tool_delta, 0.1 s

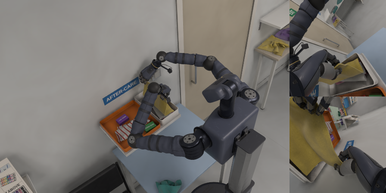R -152 1245 1365, -34 89 31, -68 0 -73, 0, tips 16 42 122, 21 58 125, 4 55 124, -13 52 121, -27 54 110. L -37 1247 1195, -19 96 19, -70 0 -71, 2, tips 16 -40 123, 21 -57 125, 4 -57 125, -13 -52 122, -27 -54 109. Base. Camera 1763, -9 71 70, 99 13 0

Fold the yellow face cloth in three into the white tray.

R505494506500500500500t500505499i500495498m500499500r500501500l500501500 L503492507500500500498t499493497i500505498m500501500r500500500l500500500 B500500500
